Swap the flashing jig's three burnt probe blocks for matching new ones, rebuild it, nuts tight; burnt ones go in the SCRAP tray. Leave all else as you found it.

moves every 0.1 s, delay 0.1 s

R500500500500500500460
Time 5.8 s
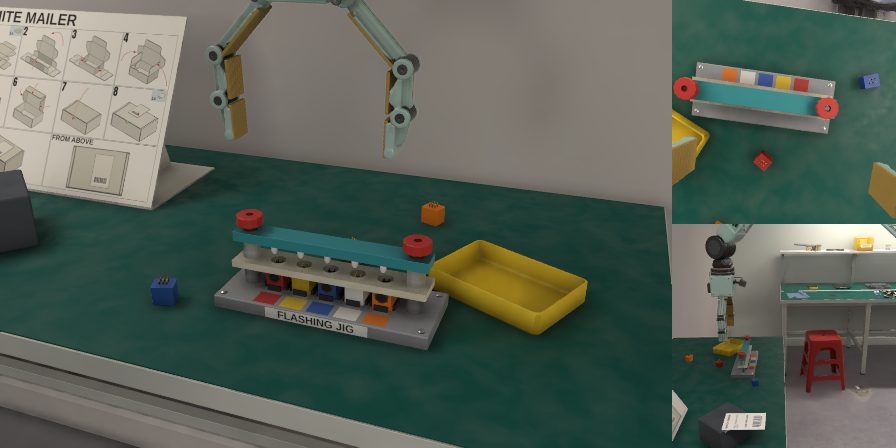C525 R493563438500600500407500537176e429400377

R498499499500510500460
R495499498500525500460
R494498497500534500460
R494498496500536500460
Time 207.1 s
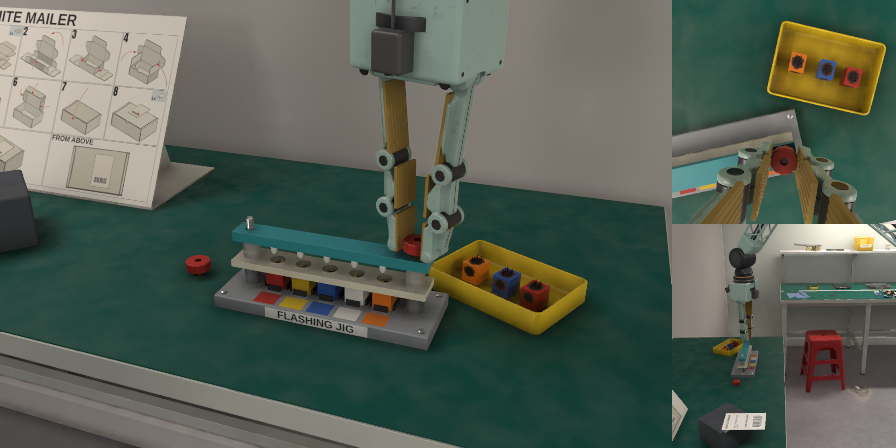C525 R520576411500600500573500431028e449410364

hold
hold
R500500500500499500510
R500500500500495500508
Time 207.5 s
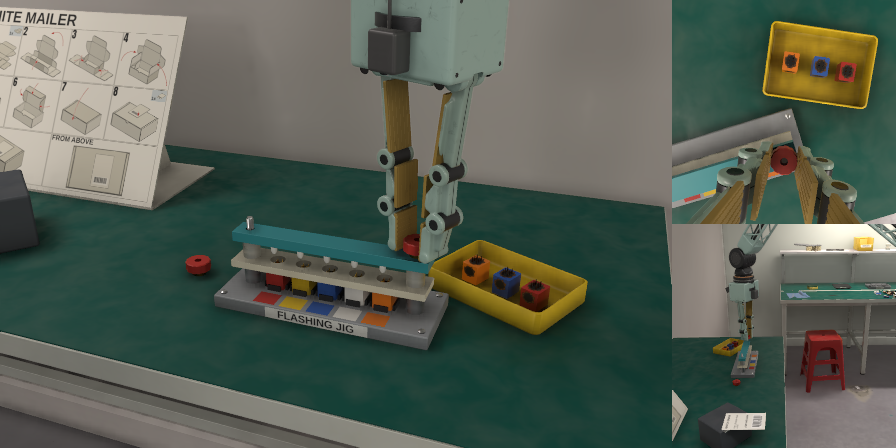C525 R520576411500600500569500428028e449410364

R500500500500481500500
R500500500500467500500
R500500500500460500500
R500500500500460500500
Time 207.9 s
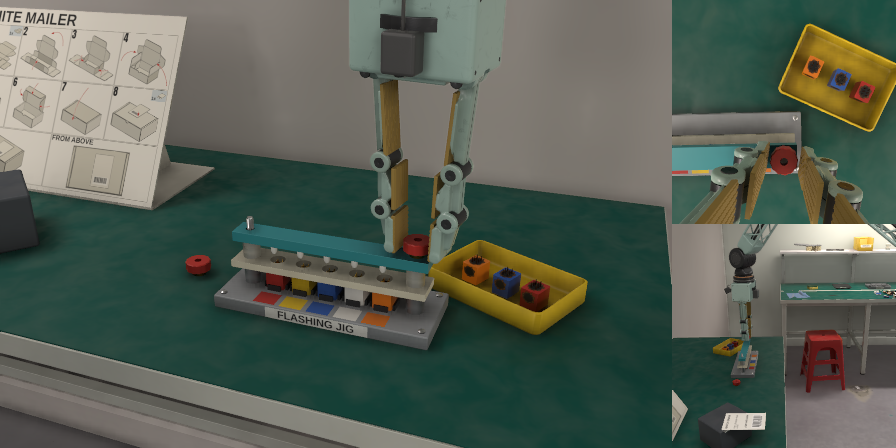C525 R520576411500600500590500456036e449410364

R500500500500460500500
R500500500500460500500
R500500500500461500500
R500500500500461500500
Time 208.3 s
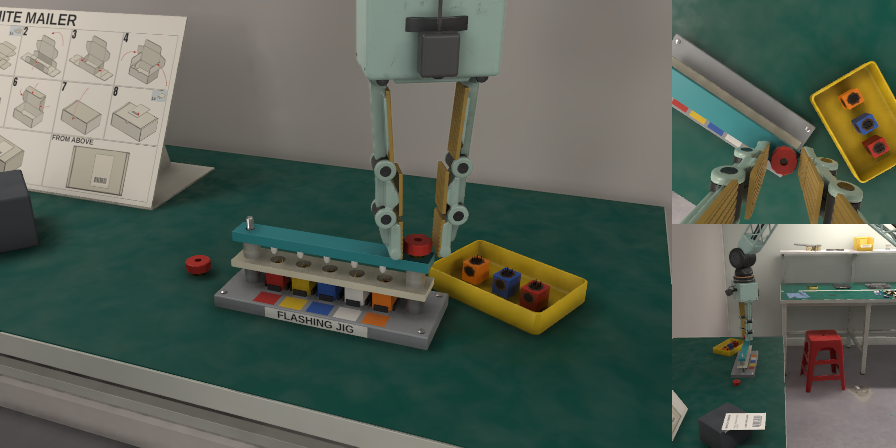C525 R520576411500600500599500516036e449410364

R500500500500461500500
R500500500500460500500
R500500500500460500500
R500500500500461500500
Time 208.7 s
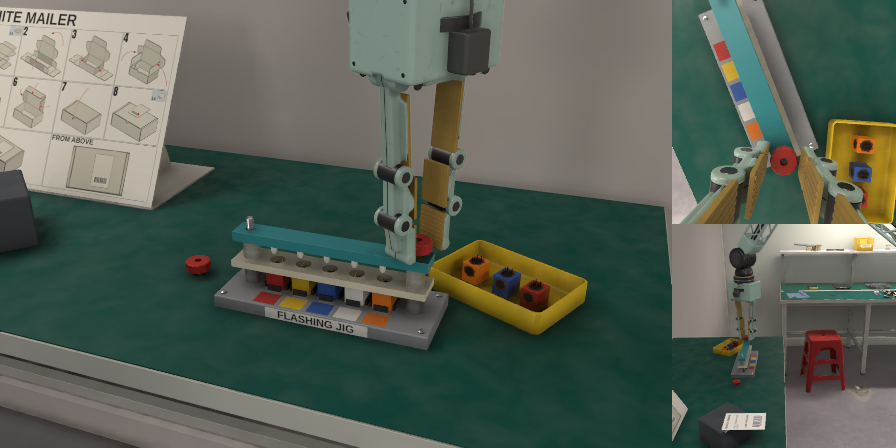C525 R520576411500600500572500569036e449410364

R500500500500461500500
R500500500500461500500
R500500500500461500500
R500500500500460500500
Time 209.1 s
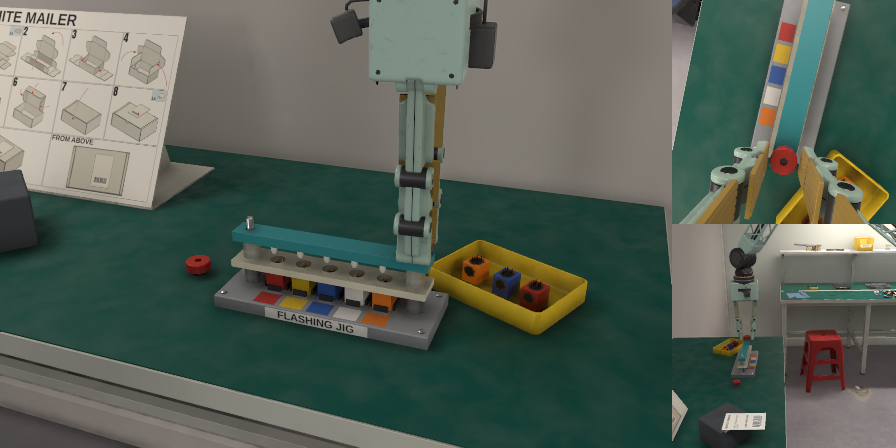C525 R520576411500600500520500598036e449410364

R500500500500460500500
R500500500500461500500
R500500500499461500500
R500500500499460500500
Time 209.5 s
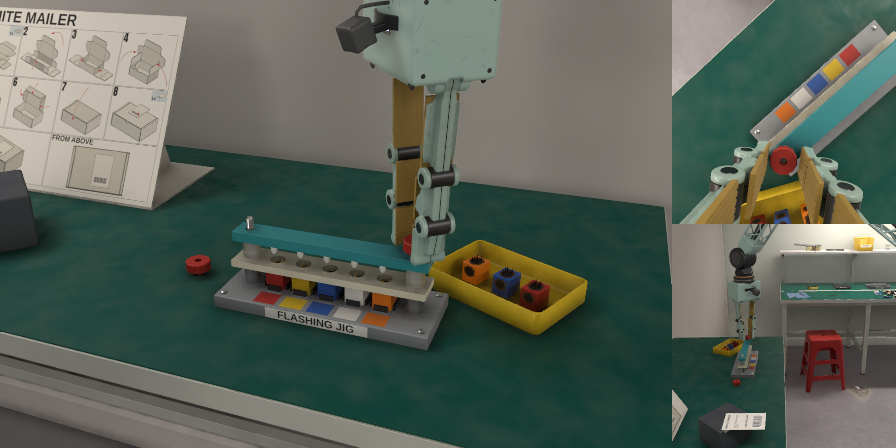C525 R520576411500600500461500592036e449410364

R500500500500460500500
R500500500500461500500
R500500500500461500500
R500500500500461500500
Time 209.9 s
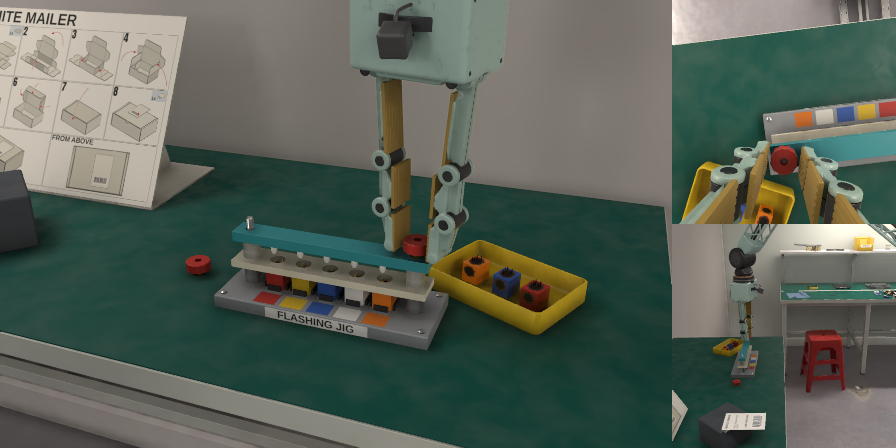C525 R520576411500600500415500553036e449410364

R500500499500461500500
R500500500500460500500
R500500500500460500500
R500500500500461500500
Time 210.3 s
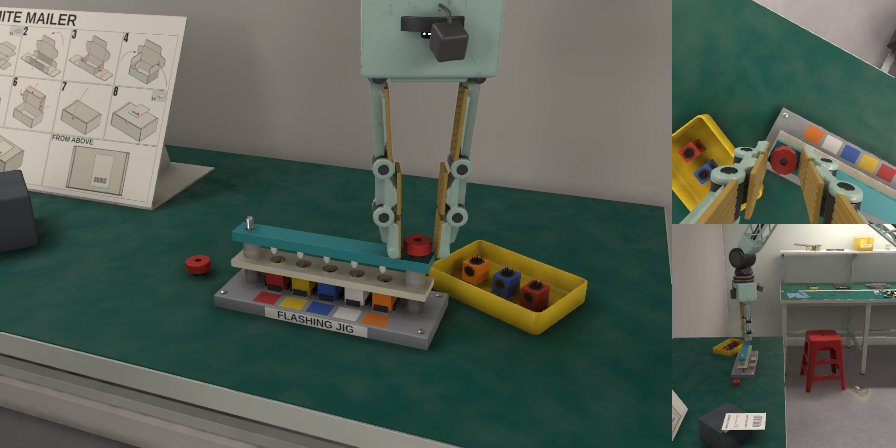C525 R520576411500600500400500495036e449410364

R500500500500461500500
R500500500500461500500
R500500500500461500500
R500500500500460500500
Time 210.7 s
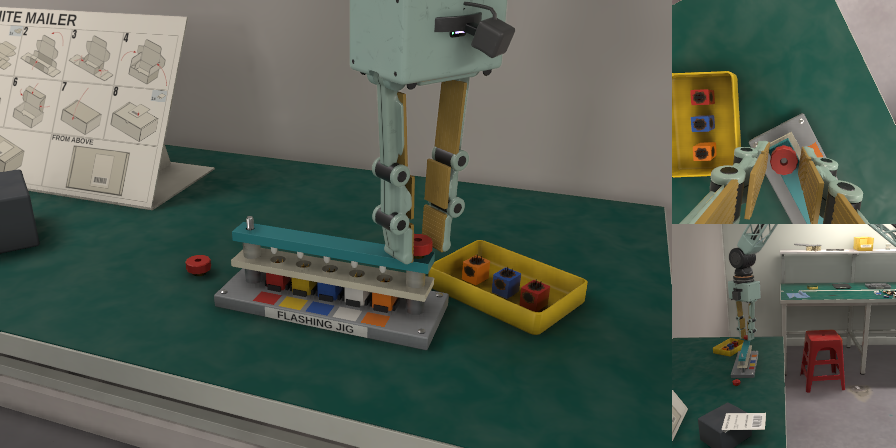C525 R520576411500600500421500439036e449410364

R500500500500460500500
R500500500500461500500
R500500500500461500500
R500500500500461500500
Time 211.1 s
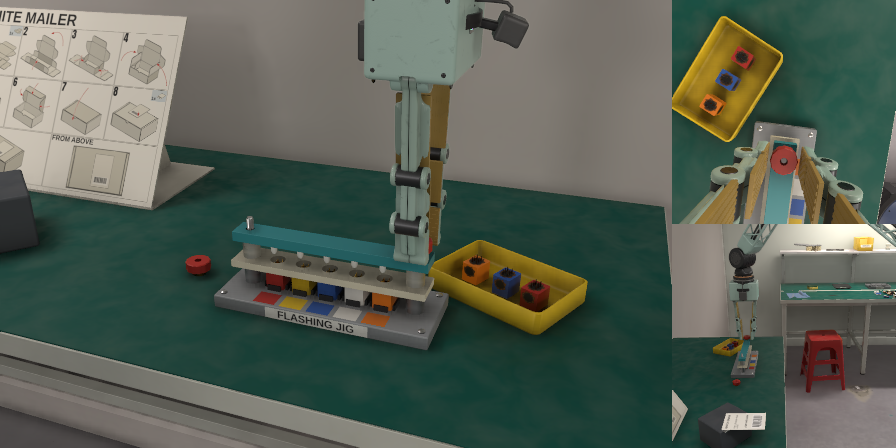C525 R520576411500600500469500405036e449410364

R500500500500460500500
R500500500500460500500
R500500500500465500500
R500500500500479500500
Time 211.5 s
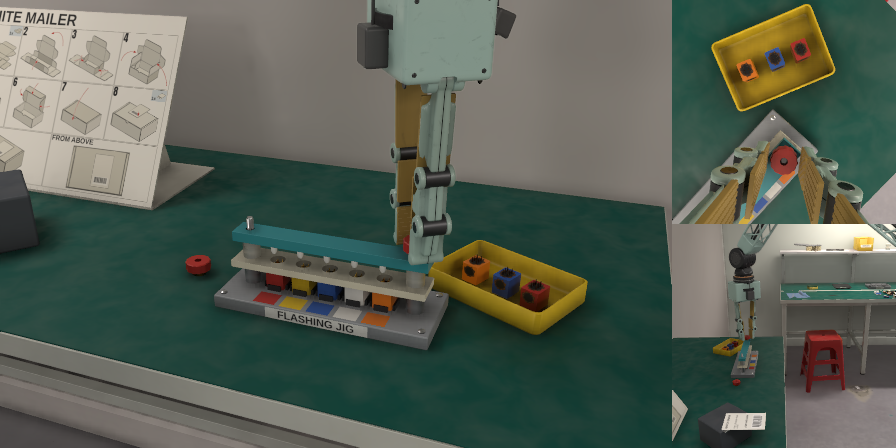C525 R520576411500600500529500404036e449410364

hold
hold
R500500500500501500481
R500500500500502500500
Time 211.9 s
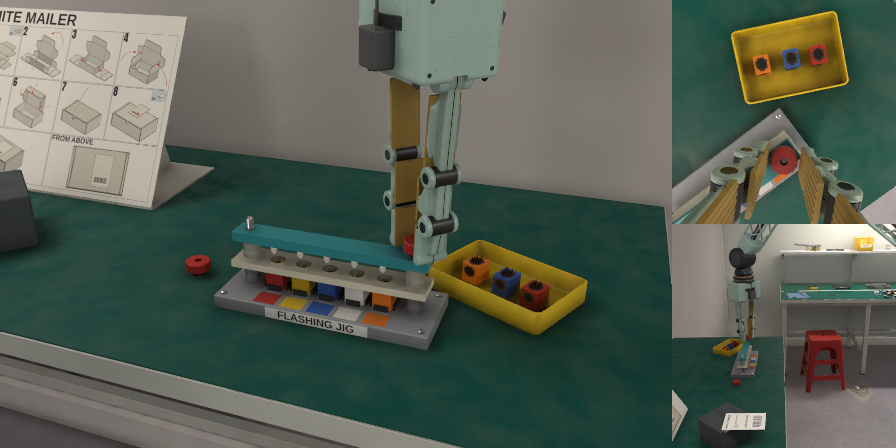C525 R520576411500600500540500408036e449410364

R500500500500505500500
R500500500500518500500
R500500500500533500500
R500500500500540500500
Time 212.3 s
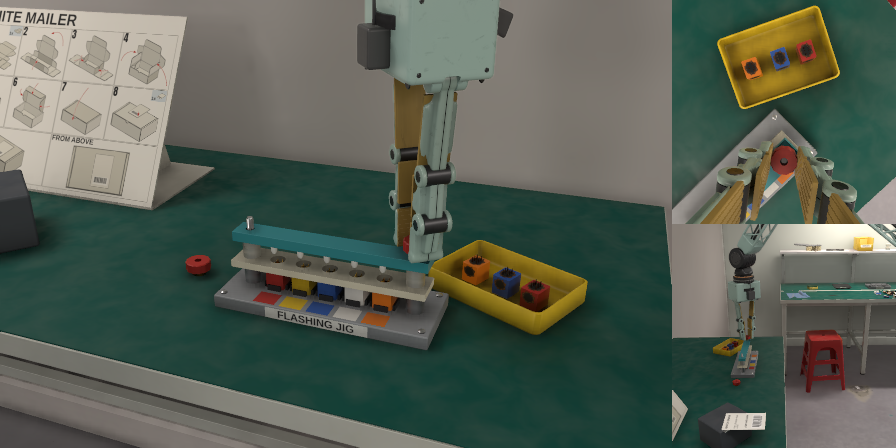C525 R520576411500600500521500402027e449410364

R500500500501541500500
R500500500501541500500
R500500500500541500500
R500500500500541500500
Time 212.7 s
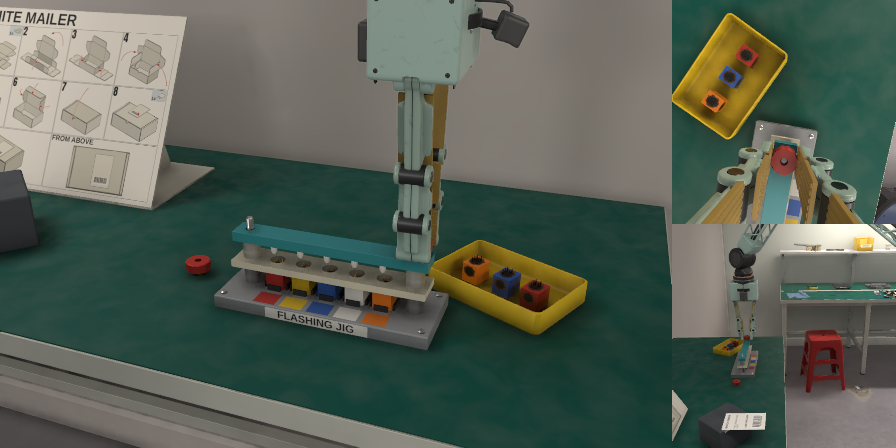C525 R520576411500600500460500408027e449410364

R500500500501541500500
R500500500500541500500
R500500500500541500500
R500500500500541500500
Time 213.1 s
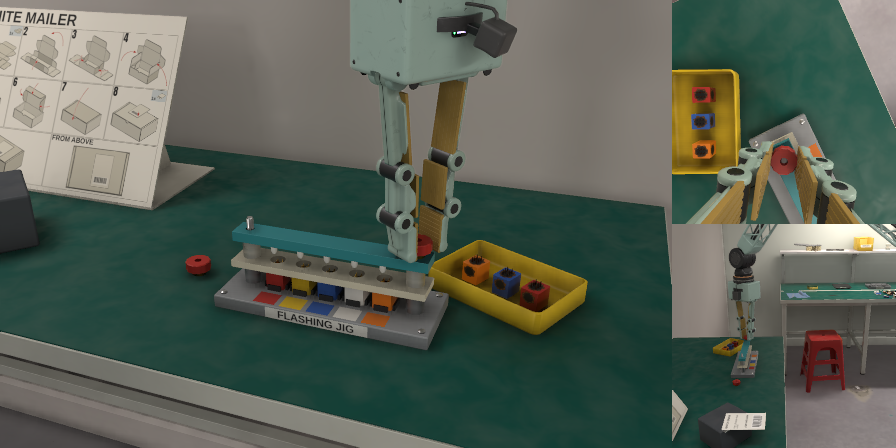C525 R521576411500600500414500450027e449410364

R500500500500541500500
R500500500500541500500
R500500500500541500500
R500500500500541500500
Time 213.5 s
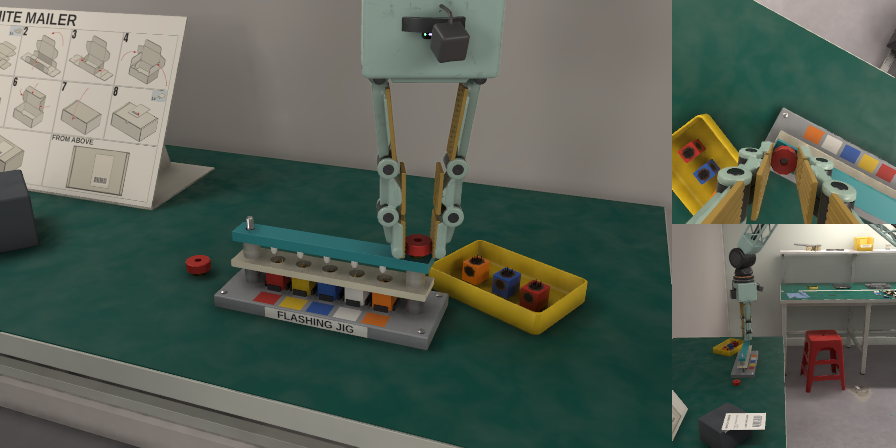C525 R521577411500600500401500510027e449410364

R500500500500540500500
R500500500500541500500
R500500500500541500500
R500500500500541500500
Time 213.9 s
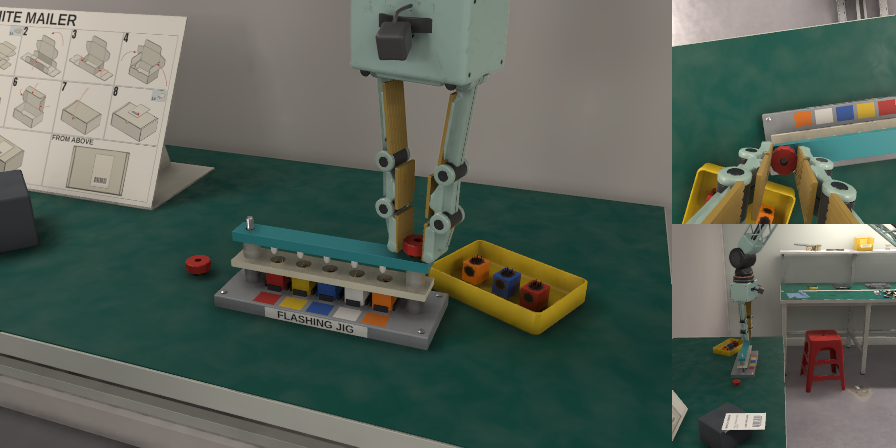C525 R520577411500600500426500567027e449410364

R500500500500541500500
R500500500500541500500
R500500500500541500500
R500500500500541500500
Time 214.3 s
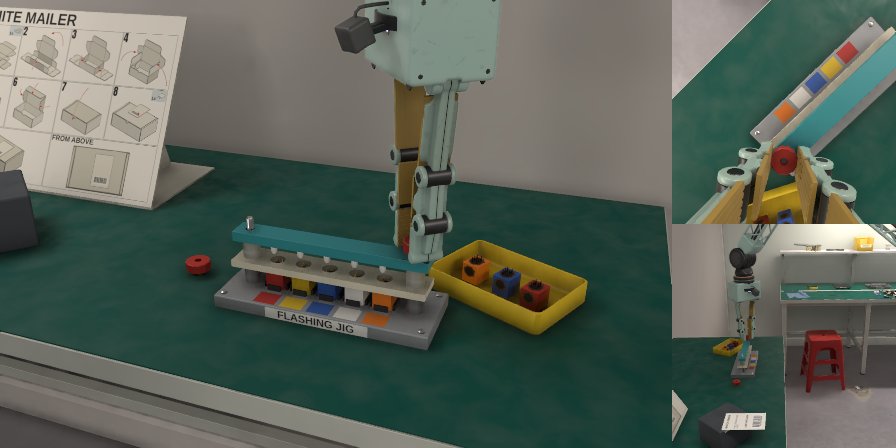C525 R520577411500600500479500598027e449410364

R500500500500541500500
R500500500500541500500
R500500500500541500500
R500500500500541500500
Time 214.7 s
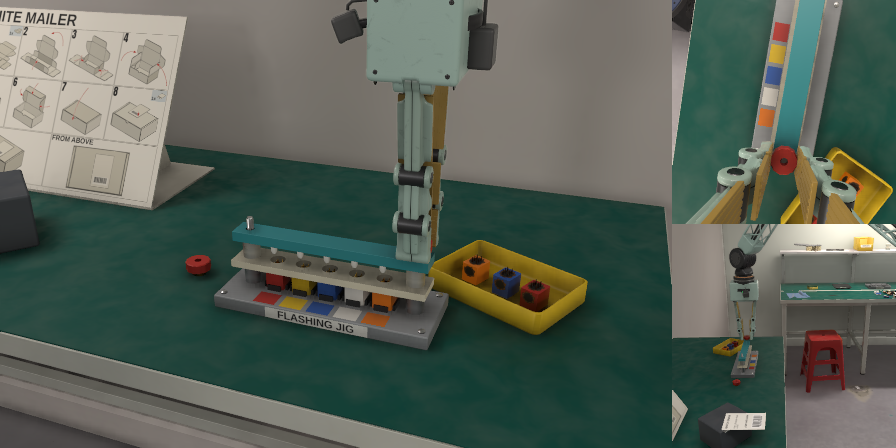C525 R520577411500600500540500592027e449410364

R500500500500541500500
R500500500500541500500
R500500500500533500500
R500500500500491500500
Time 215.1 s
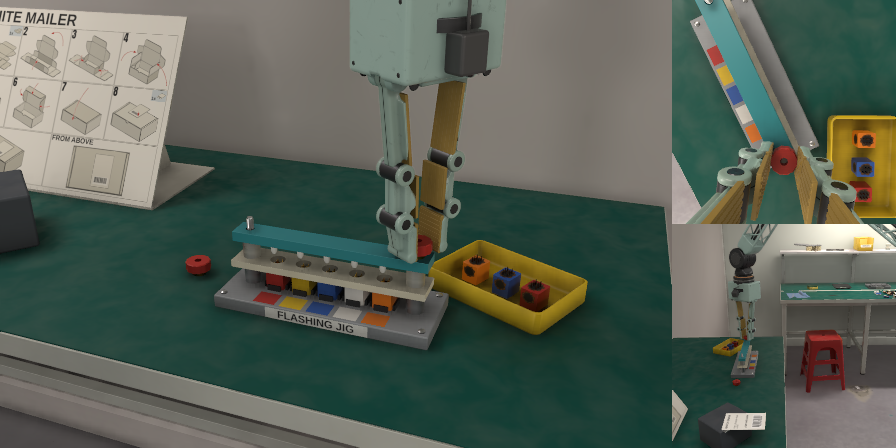C525 R520577411500600500585500553027e449410364

R500500500500480500500
hold
hold
hold
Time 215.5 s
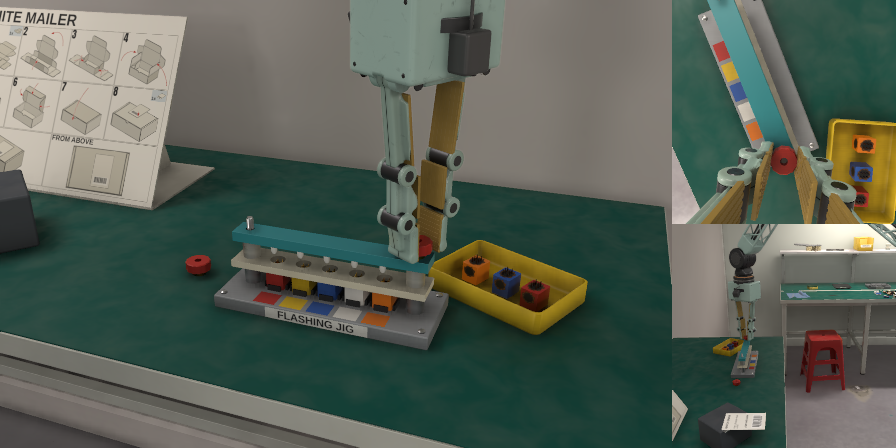C525 R520577411500600500578500563027e449410364

R500500500500511500500
R500500500500523500500
R500500500500529500500
R500500500500530500500
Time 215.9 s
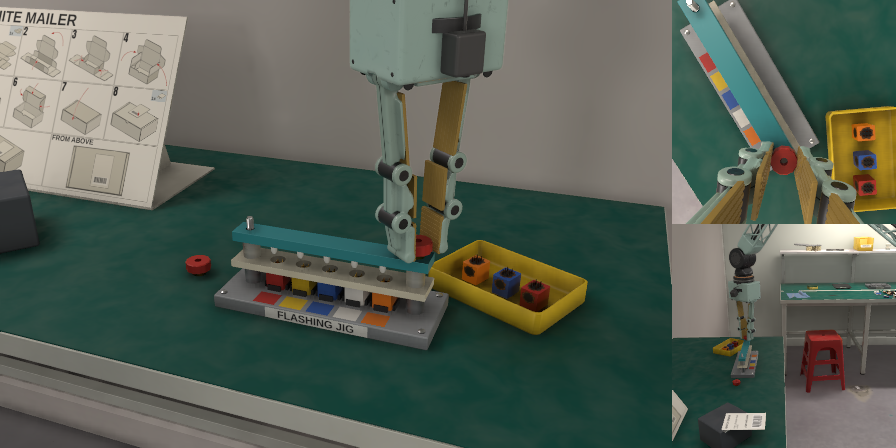C525 R520577411500600500589500546027e449410364

R500500500500531500500
R500500500500529500500
R500500500500519500500
R500500500500509500500
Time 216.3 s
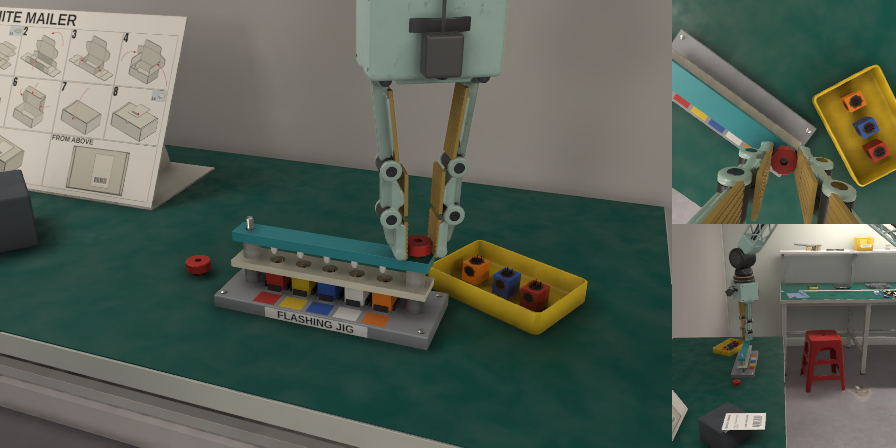C525 R520577411500600500600500510027e449410364

hold
hold
R500500500500504500519
hold
hold
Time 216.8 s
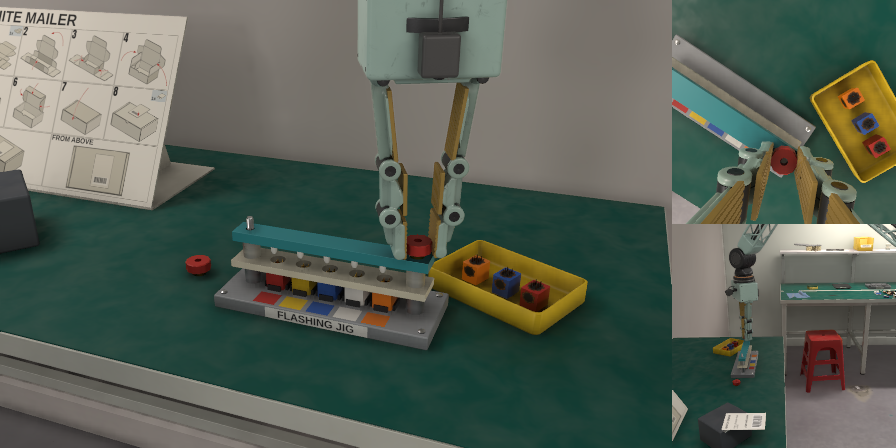C525 R520577411500600500600500507027e449410364

hold
hold
hold
R500497500
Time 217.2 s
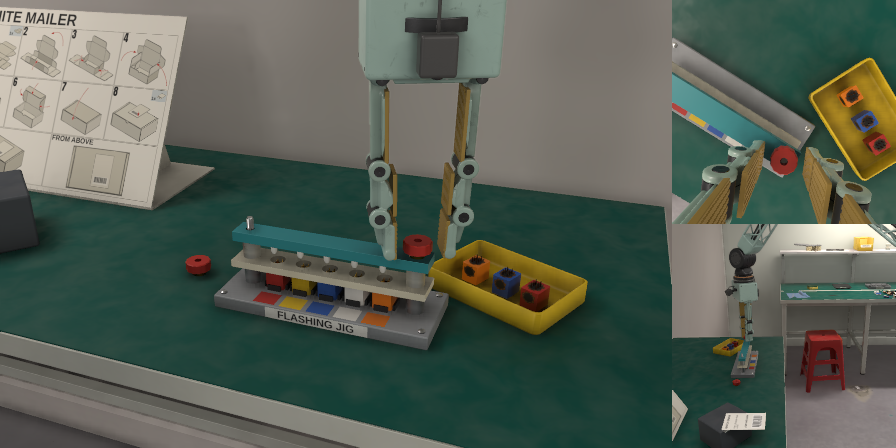C525 R521577411500600500600500504046e449410364

R500490500
R495484502500491500500
R487480506500476500500
R479481509500466500500
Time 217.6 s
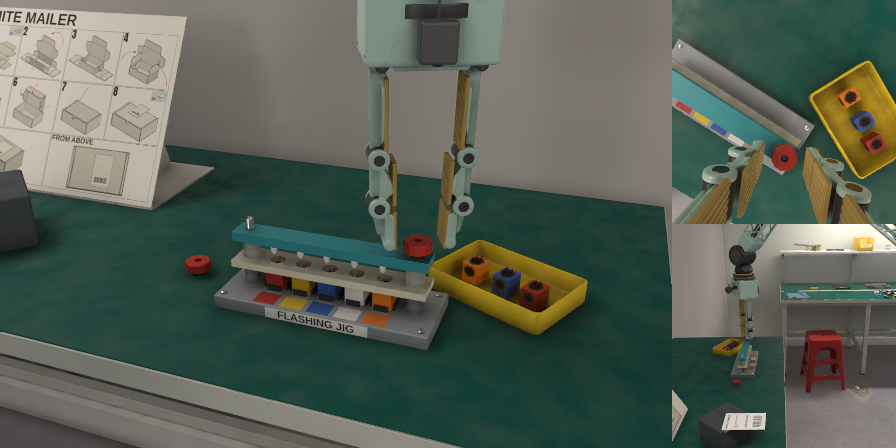C525 R520573411500600500600500510046e448408363

R474486511500463500500
R473491513500463500500
R471494513499463501500
R470495513499463501500
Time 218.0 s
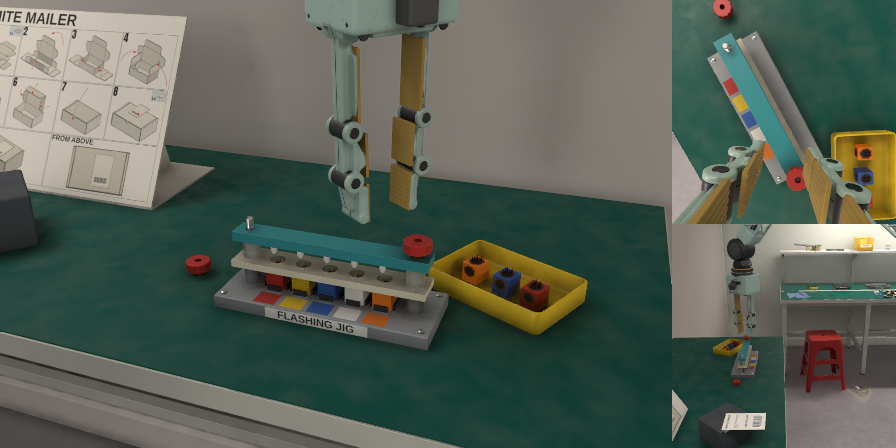C525 R509567416501600501580499560046e439401365

R471496513500463501500
R471497513500463501500
R471498513500464501500
R470500513500464501500
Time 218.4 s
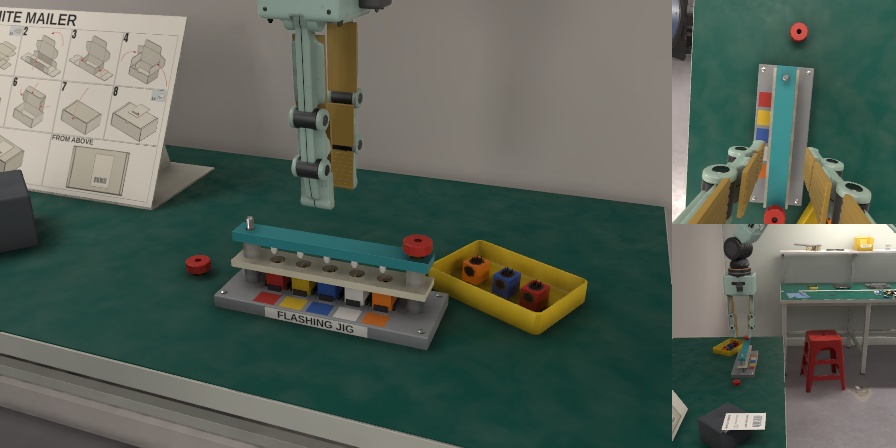C525 R497565422501600500535500594046e432396368

R470501513500463501500
R470502513500463501500
R471502513500463501500
R471504512500463501500
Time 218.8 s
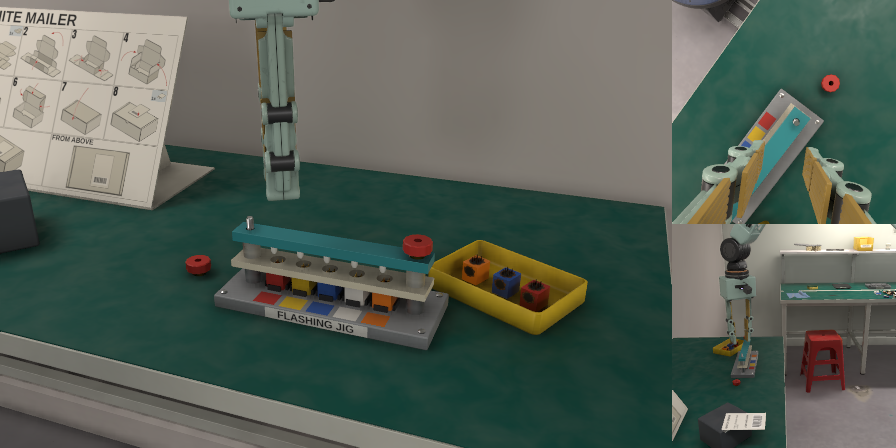C525 R483565428501600500480500598046e425394372

R471506513500463501500
R471507513500463501500
R472509512500464501500
R473512512500463501500
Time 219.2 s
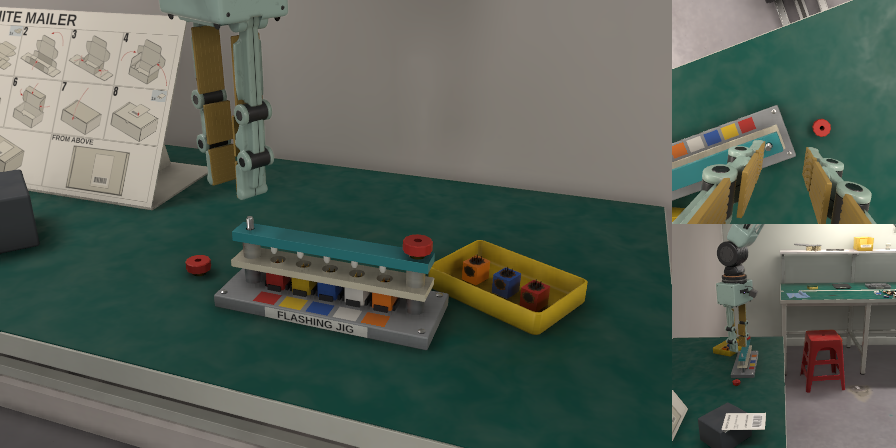C525 R471567433501600500430500571046e418393377

R474516511500463501500
R478520509500463501500
R484525507500463501500
R491530504500472501500
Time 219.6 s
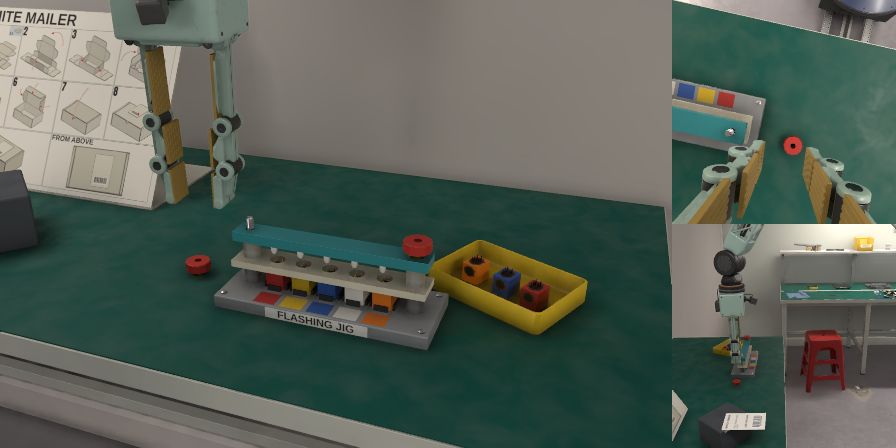C525 R460574438501600500403501522046e415395383

R497533501501487500500
R499525500
R500512500
hold
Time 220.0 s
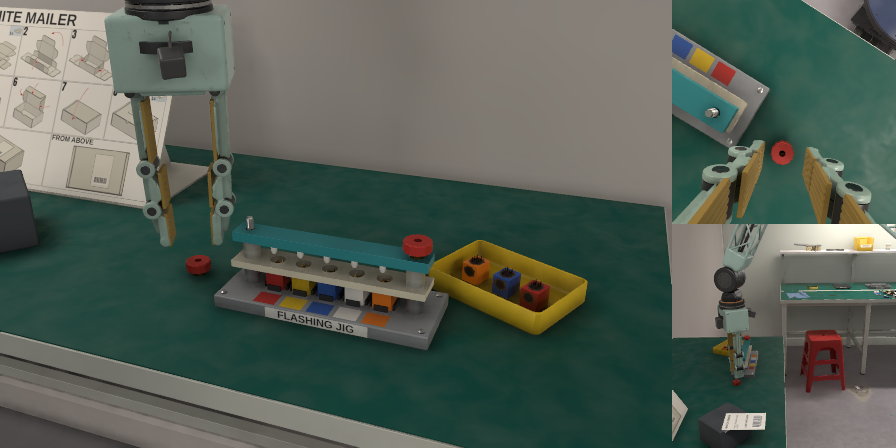C525 R457587439500600500400500496046e418403390

hold
hold
R500507502500504500500
R501515503500508501500
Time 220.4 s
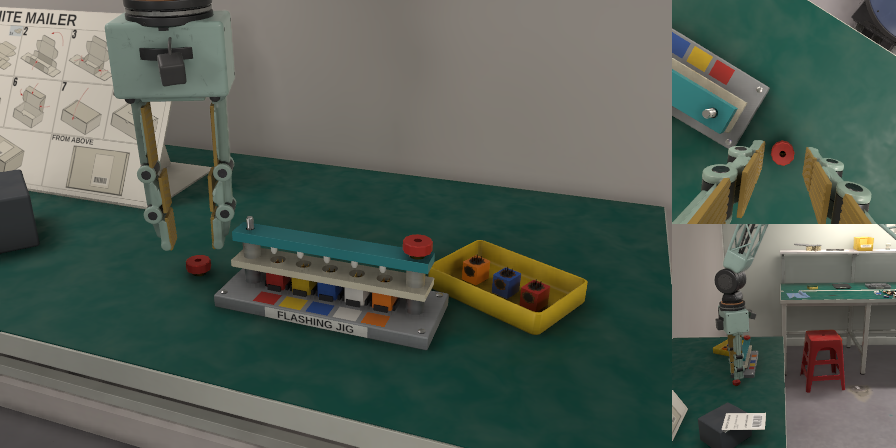C525 R457587439500600500400500497046e418403390

R501519502
R501516500
R500512500
R500509500
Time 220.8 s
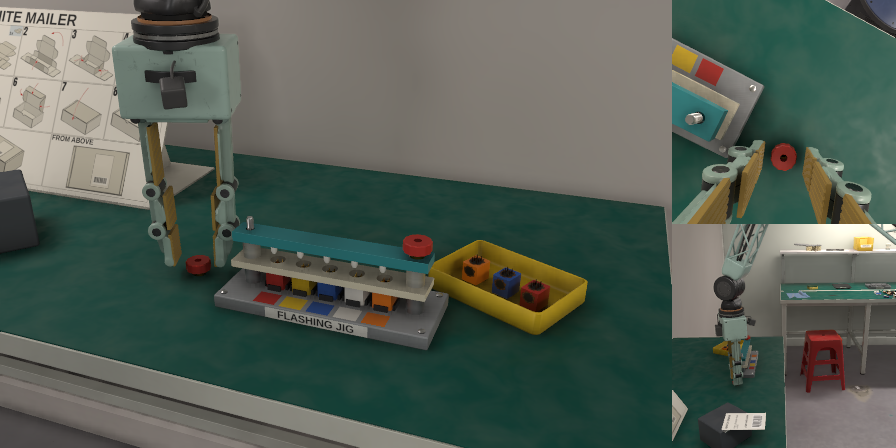C525 R458594440499600500400499504046e421408393

hold
R500501500
R500500500
hold
R500500500500500500479
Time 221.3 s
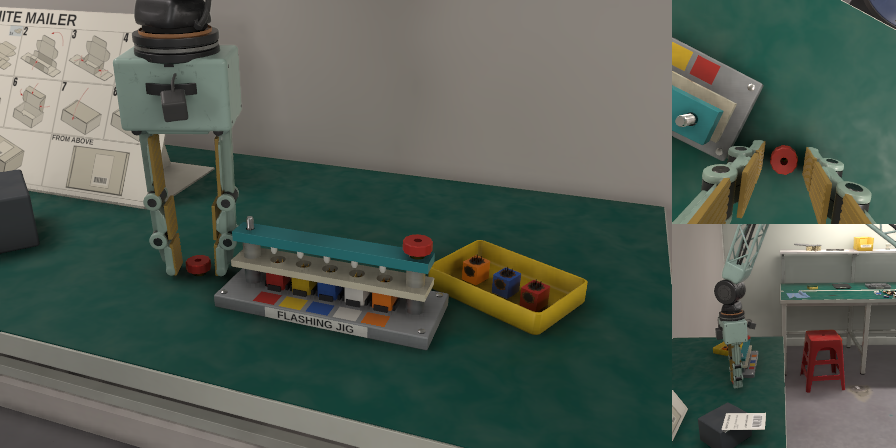C525 R458597440500600500400500504046e421410394

hold
hold
hold
R500499500
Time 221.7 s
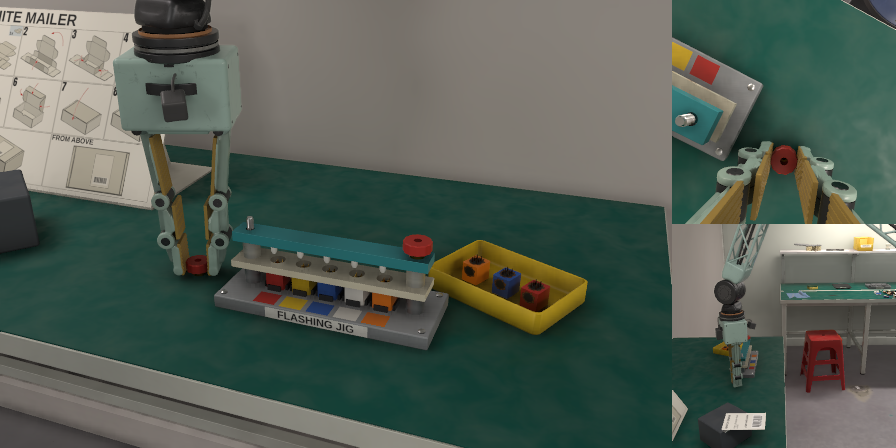C525 R458597440500600500400500504028e421410394

R500496500
R500492500500498499500
R501484499500485499500
R502478499500471500500
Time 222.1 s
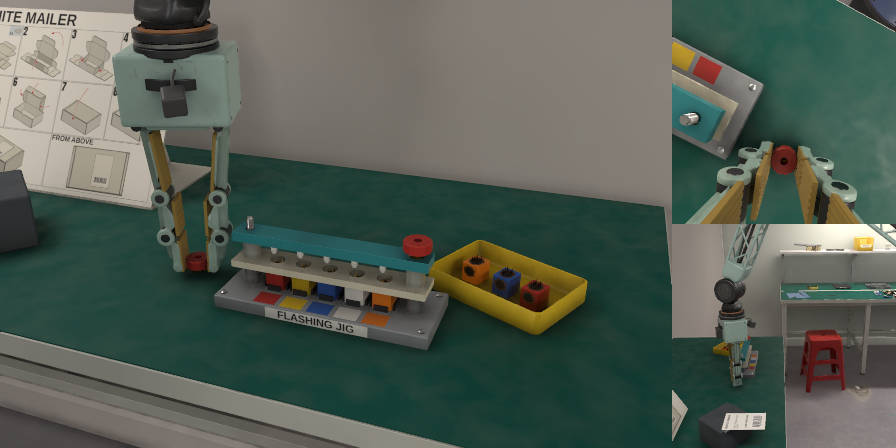C525 R458595440500600500400500503028e421408393

R504476498499465501500
R505477497499463500500
R507478495500463500500
R508478494500464500500
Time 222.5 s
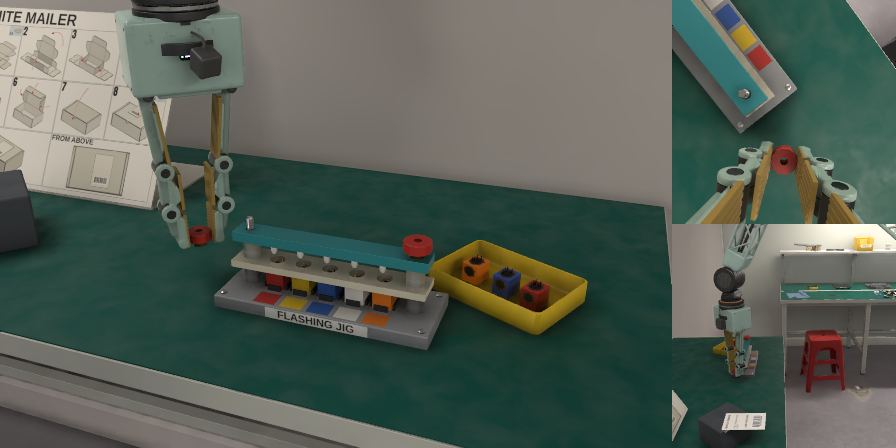C525 R459585439500600500411500455028e418402388

R510479494500464500500
R510479494499464500500
R512481493499464500500
R513482493499464500500
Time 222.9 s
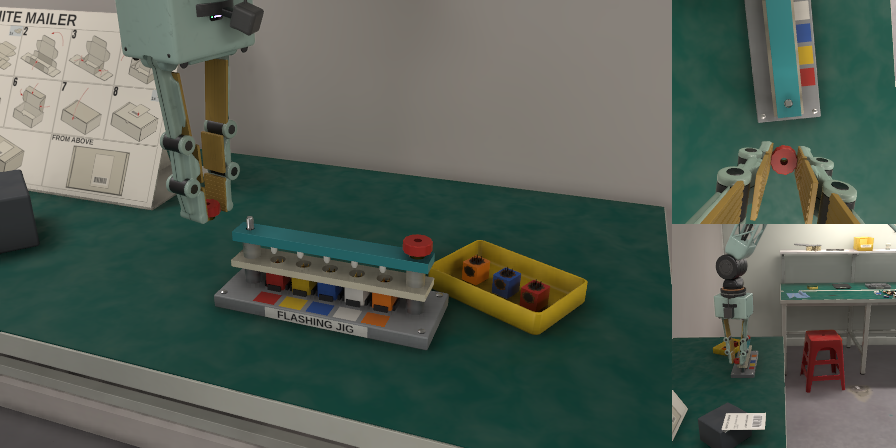C525 R463576436500600500448501414028e417396382

R514483491500464500500
R515485491500464500500
R517488490500464500500
R518494489499464500500
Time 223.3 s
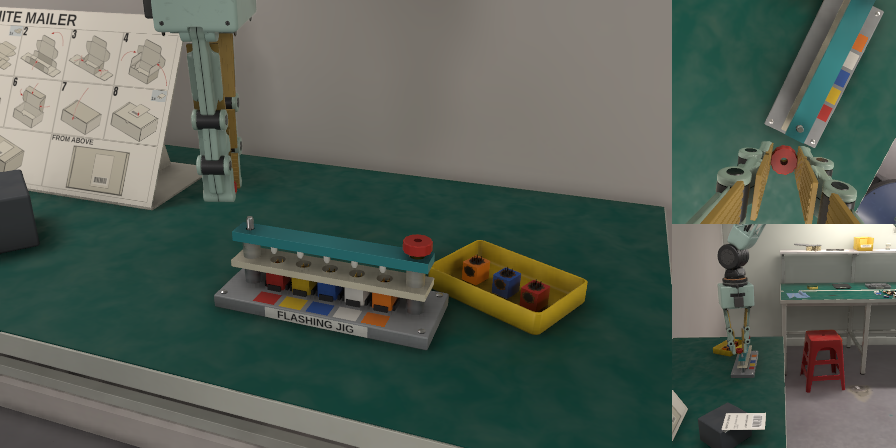C525 R469568433500600501501501400028e418392377

R515506491499464500500
R510515495500466500500
R505514497500479499500
R501507498
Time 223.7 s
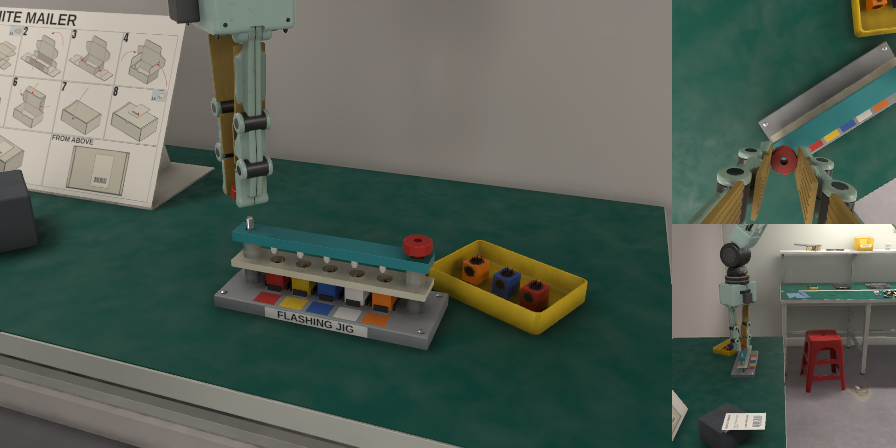C525 R475570429499600500552501415028e423394375

R499502500
hold
hold
hold
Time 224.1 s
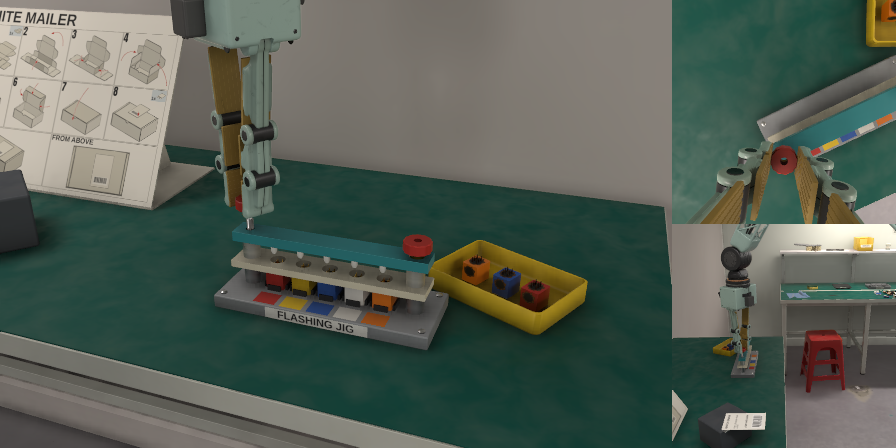C525 R476572428500600500557500418028e423395376

R500503500
R500506500
R500507500
R500507500
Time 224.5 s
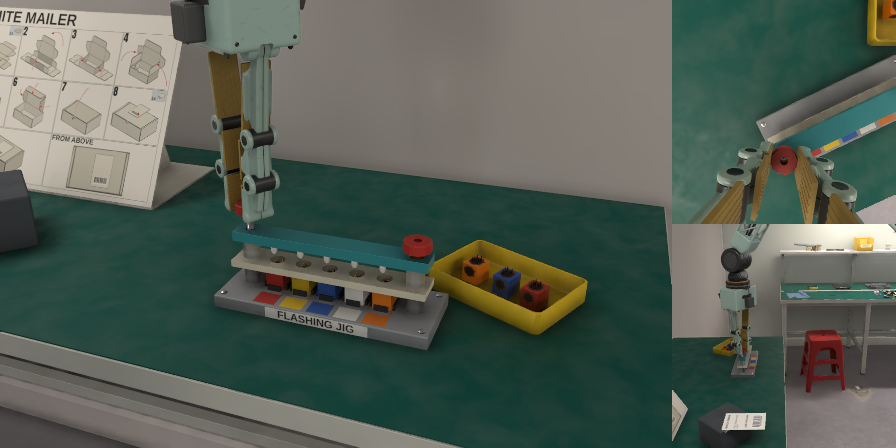C525 R476573429500600500557500418028e424396376

R500506500
R500506500
hold
hold
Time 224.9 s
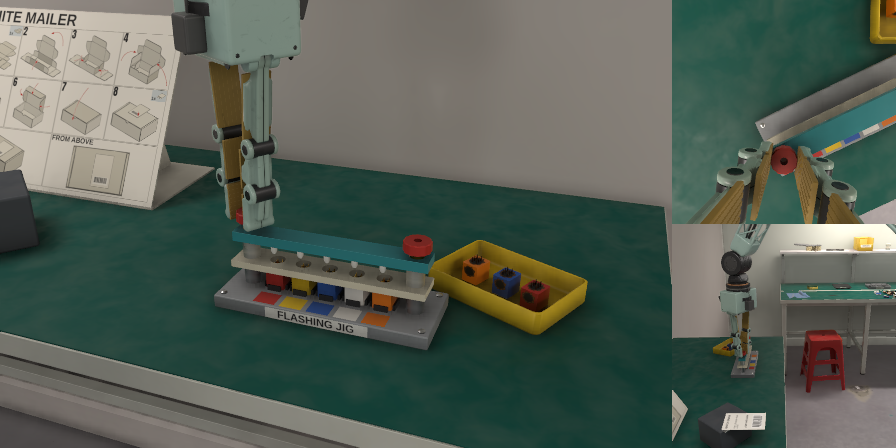C525 R476575429500600500557500418028e425397377

R500502500500517500500
R500502500500533500500
R500502500500539500500
R500502500500540500500
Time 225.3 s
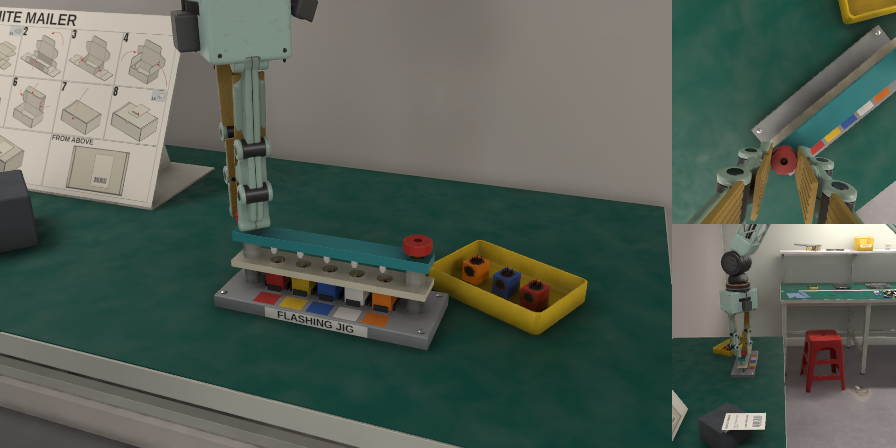C525 R476575429500600500529500404028e425397377

R500502500500541500500
R500502500500541500500
R500502500500540500500
R500502500500540500500
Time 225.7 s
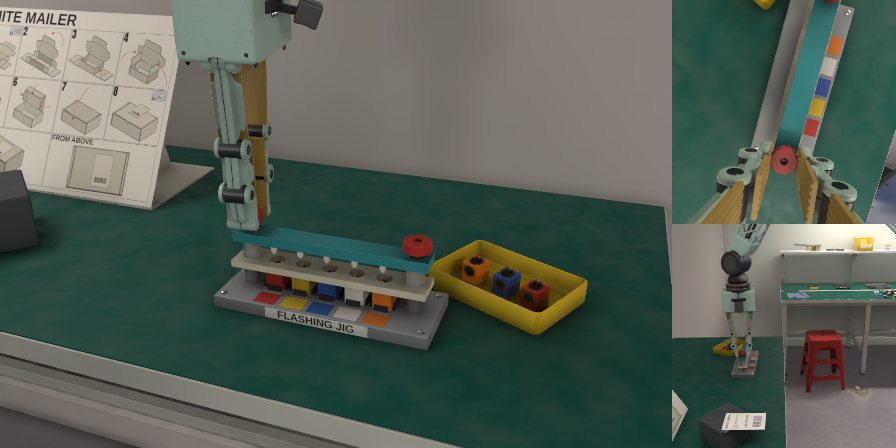C525 R476575429500600500469500405028e425398377

R500502500500540500500
R500502500500540500500
R500502500500540500500
R500502500500540500500
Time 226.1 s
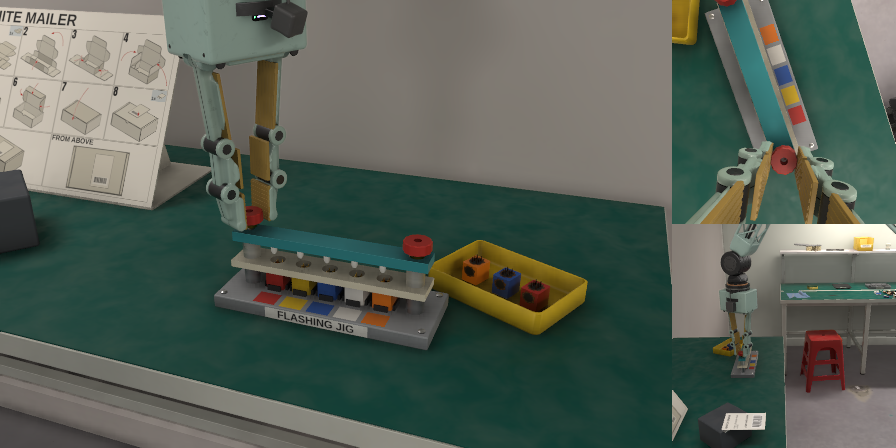C525 R476575429500600500420500440028e425398377

R500502500501540500500
R500502500501540500500
R500502500500541500500
R500502500500541500500
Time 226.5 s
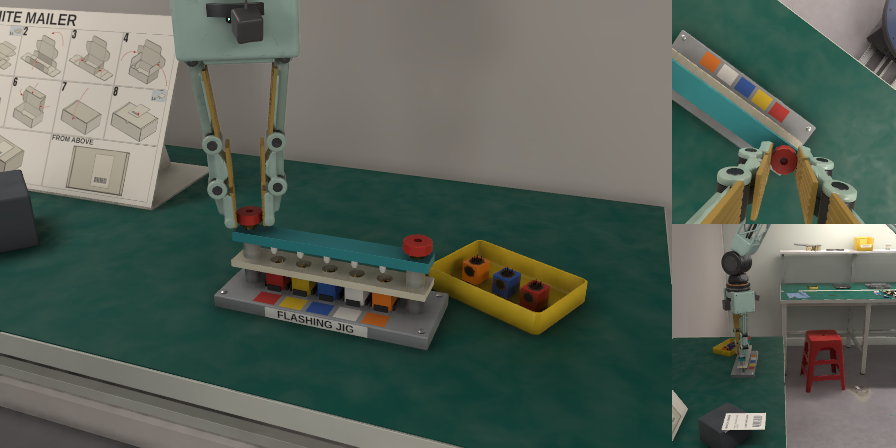C525 R476576429500600500400500496028e425397377

R500502500500540500500
R500502500500540500500
R500502500500540500500
R500502500500540500500
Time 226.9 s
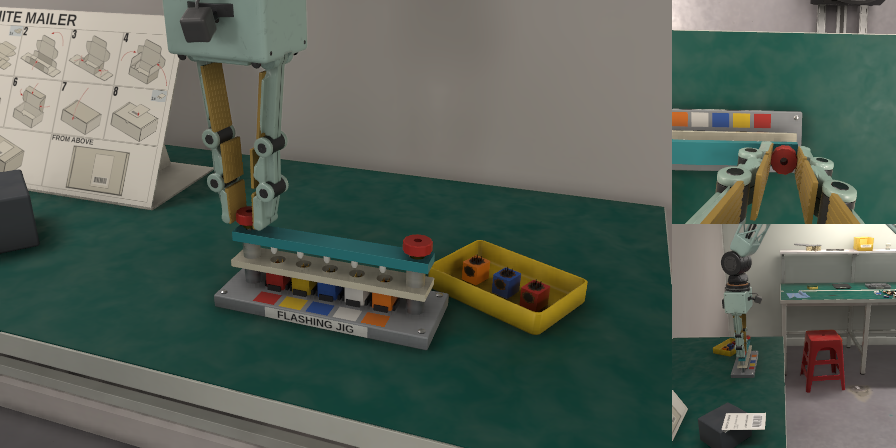C525 R476576429500600500416500554028e425398377

R500502500500540500500
R500502500500540500500
R500502500500540500500
R500502500500540500500
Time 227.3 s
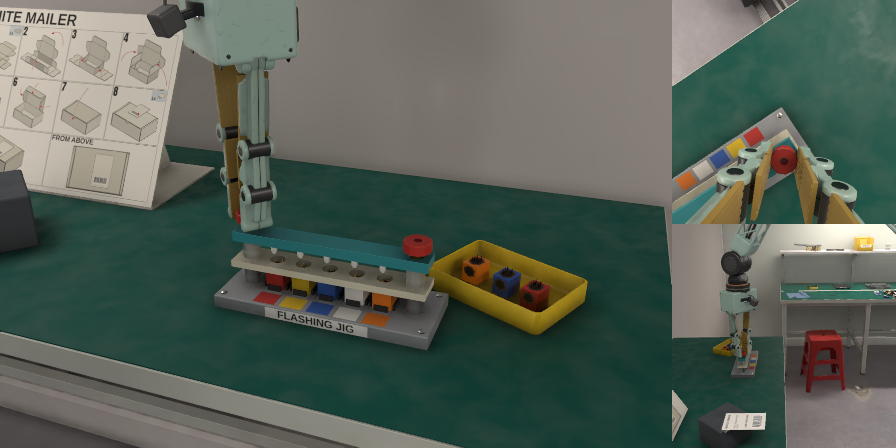C525 R476576429500600500468500595028e425398377

R500502500500540500500
R500502500500540500500
R500502500500540500500
R500502500500540500500
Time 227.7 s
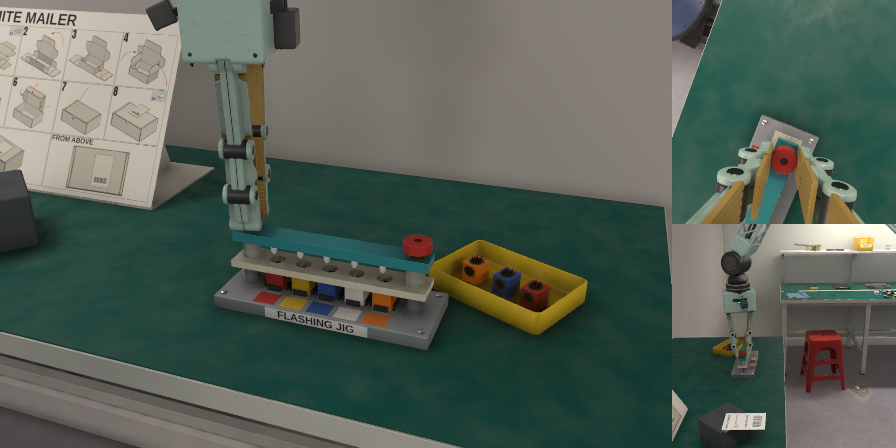C525 R476576429500600500520500598028e425398377

R500502500500541500500
R500502500500541500500
R500502500500540500500
R500502500500540500500
